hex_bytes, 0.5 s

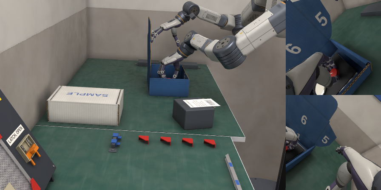R 131 358 1847, -14 99 -3, -97 -14 -18, 96, tips 15 -27 115, 21 120 116, 4 120 116, -13 121 112, -28 115 94. L 146 484 1644, 0 100 0, 97 0 -24, 24, tips 16 -25 124, 21 -62 125, 4 -66 126, -12 -58 122, -27 -61 110. Camera 520, 2 33 94, 100 -5 0

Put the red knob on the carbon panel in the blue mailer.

7FF800800800800800000800800800800800800800800800800800800800800800801800800800800800AD88038BA81E7FF78D8117F877081E8007BF8008017BE800
